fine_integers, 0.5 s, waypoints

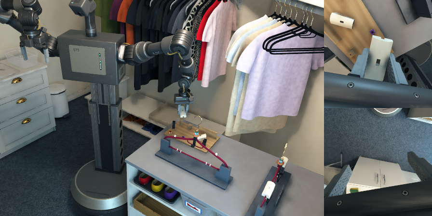R 336 -191 561, 0 0 -100, 0 100 0, 110. L 117 579 219, 0 0 -100, 31 -95 0, 35. Base. Camera 1605 664 1111, -85 -12 -51, -17 98 4
33593,-19105,56054,9,31396,29,11000,11719,57873,21921,-31020,-4934,65,3482,0,0,0

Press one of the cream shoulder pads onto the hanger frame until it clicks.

33630,-19105,56065,10,31398,40,11000,16137,56713,25858,-31032,4637,-11,0,-18,-1,4
